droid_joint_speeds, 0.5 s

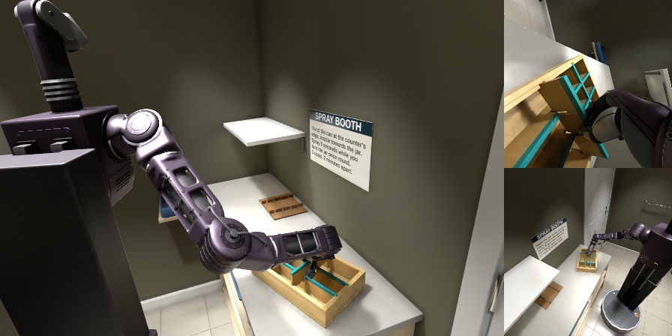R joints -43 31 54 75 101 -65 -125, 151 -540 945, 33 -30 -89, 73 68 4, 1, tips 12 32 104, 21 46 105, 4 46 105, -9 36 47, -18 35 43. Torso joints 877. Base. Camera -538 -455 1510, 94 9 -34, 6 -99 -9

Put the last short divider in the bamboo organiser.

[0.13, -0.03, -0.06, -0.21, -0.02, 0.02, -0.21, 1.00, 0.000, 0.000, 0.000, 0.000, 0.000, 0.000, 0.002, 0.001, 0.002, 0.000, 0.000, 0.000, 0.000, 0.000, 0.000, 0.000, 0.000, 0.000, 0.000]
